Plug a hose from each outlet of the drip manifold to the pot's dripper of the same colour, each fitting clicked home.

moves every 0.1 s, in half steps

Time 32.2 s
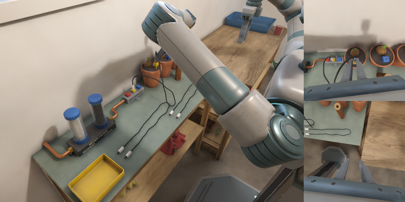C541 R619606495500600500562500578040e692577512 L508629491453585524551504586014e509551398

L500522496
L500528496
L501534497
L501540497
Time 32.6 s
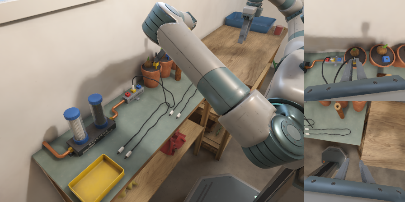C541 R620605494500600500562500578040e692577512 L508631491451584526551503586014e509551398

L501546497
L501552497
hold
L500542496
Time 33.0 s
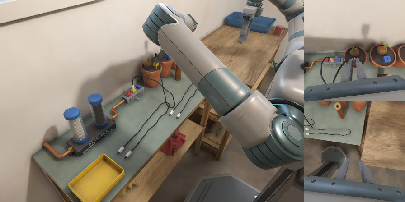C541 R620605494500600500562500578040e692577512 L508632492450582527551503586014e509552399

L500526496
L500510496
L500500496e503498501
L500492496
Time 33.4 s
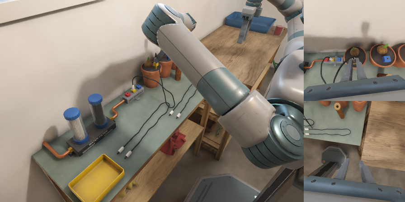C541 R619606495500600500562500578040e692577512 L508632492452584526551503586014e508552399

hold
L502490495
hold
hold
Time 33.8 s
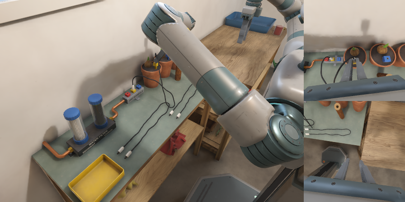C541 R619606495500600499562500578040e692577512 L508632492453585525552503586014e509551398

L502496495
hold
hold
hold
R478520485495508498500 L502496496500500500515
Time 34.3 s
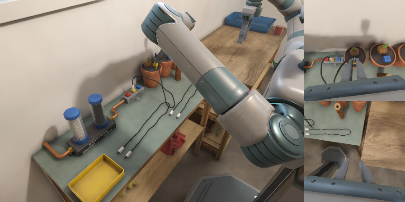C541 R619606495500600500562500578040e692577512 L508632492453585525552503586014e509551398

R455540473490518499500 L504492495
R425566457485528497500 L516470488
R406578448479536496500 L528442480500498500500
R396584439476540495500 L545414461
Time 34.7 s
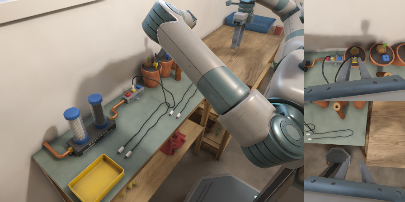C541 R610614490501600493571504570040e686576515 L510629490453585525551503586029e509549398

R393584432475544496500e419496528 L558402440500498500505
R392580428474546499500 L557414410500500500500
R391576426474546499500 L552432385500500500503
R393570425474546499500 L540452367
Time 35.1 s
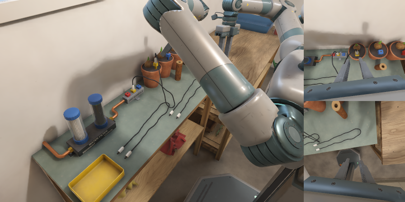C541 R593627480500598479586511550040e672576519 L519615479453585525551503586037e510538390

R393566425473546497500 L528466355e471442413
R393562425473546497500 L510478352e464450403
R395558424473546497500e416516513 L495484349498500497500e454462395
R397556423473546497500e419518511 L475490351497500495500e442476386
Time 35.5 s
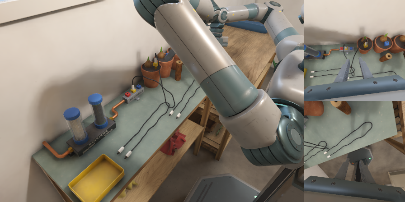C541 R577638468496594465596513525040e658578522 L521610457453584525551503586037e505528374

R396552421473546497500e420520509 L462494352496500493503e435488378
R396548421474546499500 L451498353e434498372
R398544422474546499500 L444500357496498493500e436506366
R398542422474548499500 L440502357e439516360
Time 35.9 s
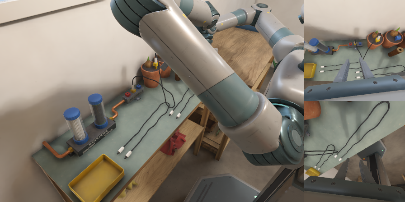C541 R560646457488588454599513499040e645581523 L514609435455586525552502586040e495527354

R400538421473548497500 L434504360496498493500e441524352
R398538422473546497500 L433504361494500494500
R400536421473546497500 L430504365496500493500
R400534421473546497500 L428504366496500493500
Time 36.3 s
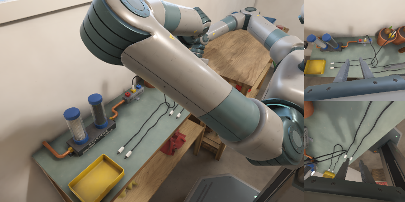C541 R545652445478581446596508473040e632586523 L504610413458588523552502586040e486531329

R404530424473546497500e420528488 L427506367496498493500e466558335
R415526431476540498500 L425506368494498494500e477564334
R429520444481534499500 L424506371e487570335
R456512463487522501500 L424506371497500495500e499582335
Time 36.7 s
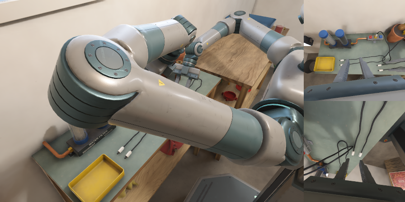C541 R532657435468575442588502453040e621590521 L493611395461590522551501586040e481541302

R476504479 L423504373497500495500
L423506373496500493500
R499498498 L423506373496498493500
L423506373e530600370
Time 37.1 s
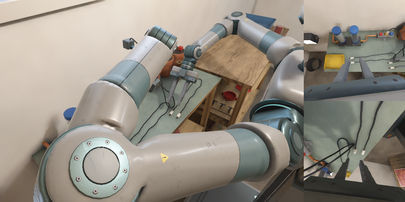C541 R528658431464573442585500447040e618590520 L481612375465591521552501586040e483556277

L422506374495498496500e537596378
L423506373495500496500
L422506374494500494500
L422506374
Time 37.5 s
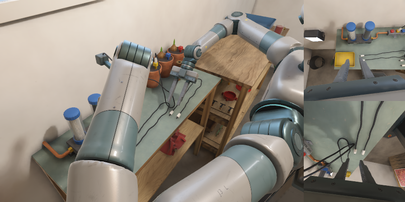C541 R527658431464573442585500447040e618590520 L467613353468593519552500586040e489572258

L422504374497498495500
L422506374497498495500
L422504374495498496500
L427504380495498496500
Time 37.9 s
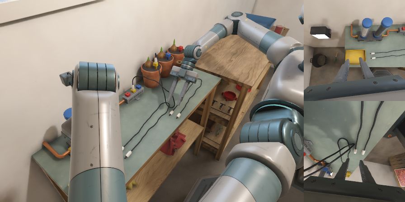C541 R527658431464573442585500447040e618590520 L454615333472594518552499586040e496586247

L434502392495498496500
L455500424
hold
hold
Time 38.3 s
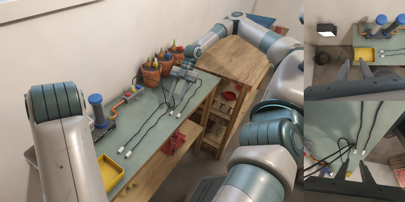C541 R527658431464573442585500447040e618590520 L446616320474595517551499586040e500592243

L499496498
hold
hold
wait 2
R504500502 L504496502
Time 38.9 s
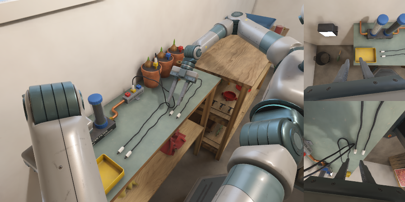C541 R527658431464573442585500447040e618590520 L445615319473595516551500586040e500591243

L505496504
hold
hold
hold
hold
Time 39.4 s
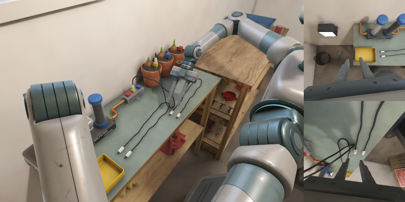C541 R528658431464573442585500447040e619591520 L445615319473595516551500586040e500591243

R500520496502500499488
R497542490502498499483
R496562489
R497568490
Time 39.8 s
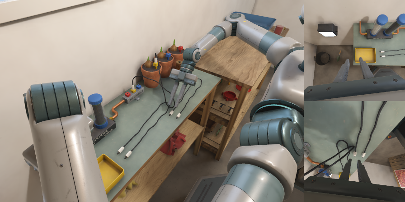C541 R527662431464573442585500448023e616593520 L445615319473595516551500586040e500591243

R499560494500498500500
R502550496
R503530498
hold
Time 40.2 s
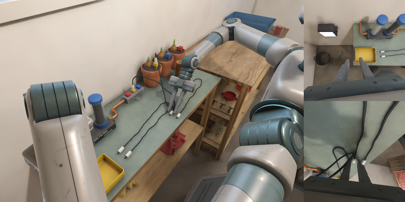C541 R527672429465573441586499449023e614599519 L445615319473595516551500586040e500591243

hold
hold
R503500501500500500477
hold
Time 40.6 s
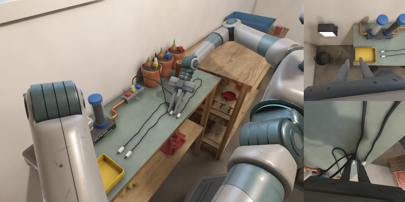C541 R527673429465573441586500449013e614599519 L445615319473595516551500586040e500591243

hold
hold
R503494501
R506470506503500501500e504474502
R510440513504498500500e511452503
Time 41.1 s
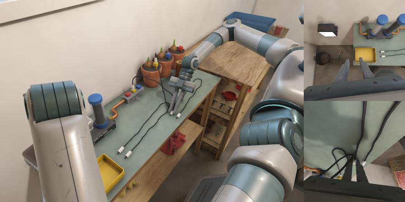C541 R527672430465573442586500449013e615599519 L445615319473595516551500586040e500591243

R518408524515494498500
R527394531525488495500
R532400537535484494500
R533414539542482492500
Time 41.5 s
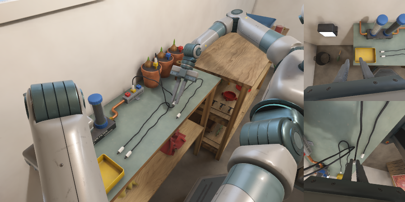C541 R530657434469580448588504453013e617585520 L445615319473595516551500586040e500591243

R534428536543480491500
R532434537545480490500
R532438537545480490500e477400467
R532438540546478492500e477402463
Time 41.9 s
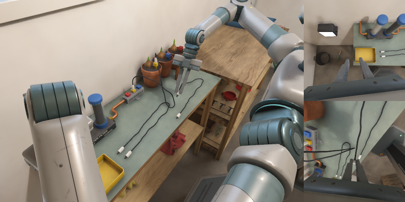C541 R534647440477591466593510464013e614569516 L445615319473595516551500586040e500591243

R532440540546478492500e480402461
R530438541546478492500e481408458
R530440545548480491500
R527440551548480491500
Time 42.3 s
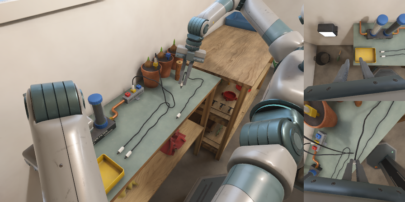C541 R539637446484598488597513478013e612554510 L445615319473595516551500586040e500591243

R521442562546480492500
R516442569545480490500
R511444584545480490500
R503446595546480492500
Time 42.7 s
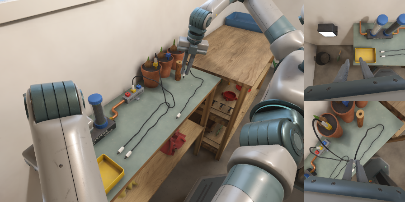C541 R541628456489599511599512492013e611544504 L445615319473595516551500586040e500591243

R495448613546480492500e505460476
R489452626546480492500e506468483
R480458640544482493500e508480491
R475466646540482493500e509494500
